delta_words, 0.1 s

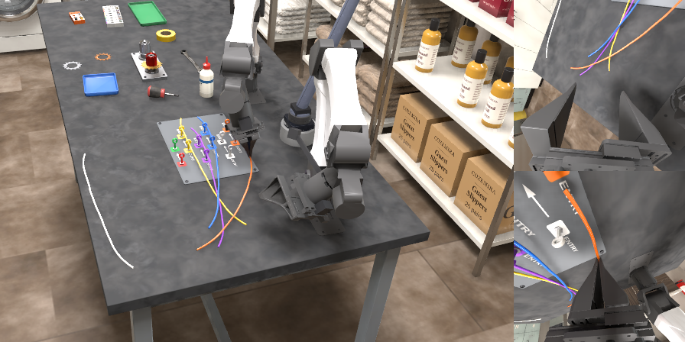R 34 895 1294, 29 92 -28, 94 -22 26, 2. L 90 827 1038, -65 75 12, 68 49 54, 75. Camera 940, 4 59 81, 100 -6 0

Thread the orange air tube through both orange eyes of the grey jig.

R left 1 away 3 tipaway 0 close 2 L right 0
